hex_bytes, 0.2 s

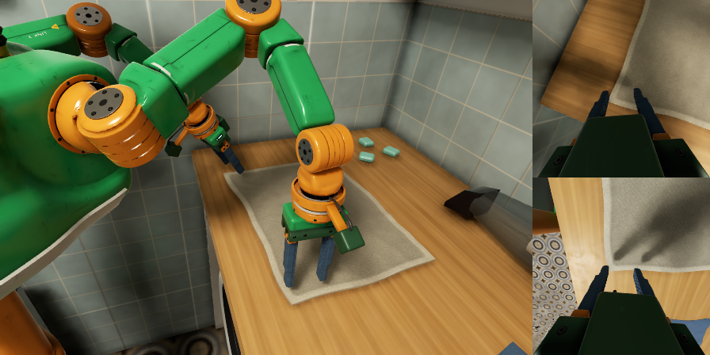R 78 409 326, 1 100 -2, 97 0 24, 44. L -68 410 655, 36 86 36, 69 1 -72, 44. Camera 457, 2 56 83, 100 -4 0

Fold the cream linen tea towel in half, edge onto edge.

8037FB7FD8008008007337F97FD7FD80B8097FC733
